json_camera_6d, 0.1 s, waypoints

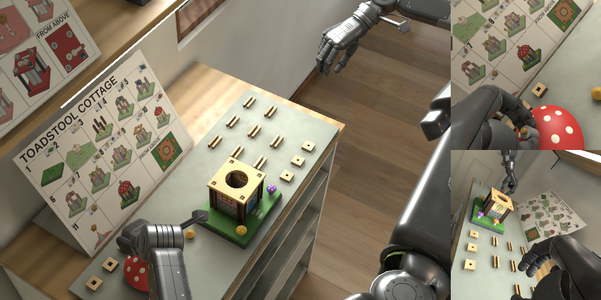R 275 -209 1460, -26 75 61, -80 18 -57, 32, tips 15 24 124, 24 71 125, 7 70 125, -10 41 66, -22 39 59. L -167 226 1227, 0 65 76, 61 60 -52, 11, tips 16 -33 124, 24 -58 125, 7 -58 125, -10 -40 63, -21 -39 57. Base. Camera 2014, 0 -65 -76
{"right": {"position": [0.275, -0.209, 1.460], "rotation": [0.537, 0.635, -0.555, -0.804, 0.185, -0.565], "gripper": 0.032, "thumb": [0.015, 0.024, 0.124], "index": [0.024, 0.071, 0.125], "middle": [0.007, 0.070, 0.125], "ring": [-0.010, 0.041, 0.066], "little": [-0.022, 0.039, 0.059]}, "left": {"position": [-0.167, 0.226, 1.227], "rotation": [0.795, -0.461, 0.394, 0.607, 0.600, -0.522], "gripper": 0.011, "thumb": [0.016, -0.033, 0.124], "index": [0.024, -0.058, 0.125], "middle": [0.007, -0.058, 0.125], "ring": [-0.010, -0.040, 0.063], "little": [-0.021, -0.039, 0.057]}, "base": [0.000, 0.000, 0.000]}

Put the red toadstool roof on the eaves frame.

{"right": {"position": [0.275, -0.209, 1.461], "rotation": [0.537, 0.635, -0.555, -0.804, 0.184, -0.566], "gripper": 0.032, "thumb": [0.016, 0.023, 0.124], "index": [0.024, 0.071, 0.125], "middle": [0.007, 0.070, 0.125], "ring": [-0.010, 0.040, 0.065], "little": [-0.021, 0.039, 0.059]}, "left": {"position": [-0.160, 0.186, 1.191], "rotation": [0.789, -0.467, 0.400, 0.615, 0.597, -0.515], "gripper": 0.000, "thumb": [0.016, -0.043, 0.120], "index": [0.023, -0.052, 0.123], "middle": [0.006, -0.051, 0.123], "ring": [-0.010, -0.040, 0.059], "little": [-0.021, -0.039, 0.055]}, "base": [-0.001, 0.000, 0.000]}
